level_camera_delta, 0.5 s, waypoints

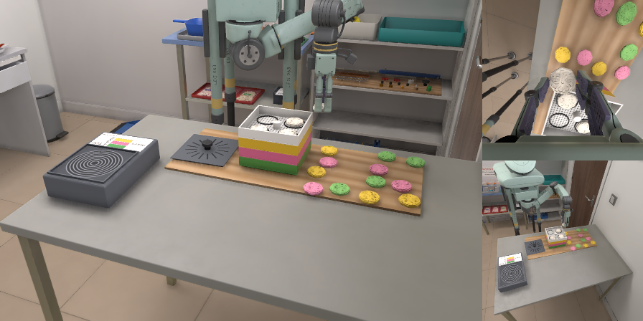R 221 485 1201, 1 100 -1, -8 0 -100, 49. Base. Camera 656, -1 49 87, 100 2 0

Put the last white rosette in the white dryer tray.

R368493519501456501498 B500500500
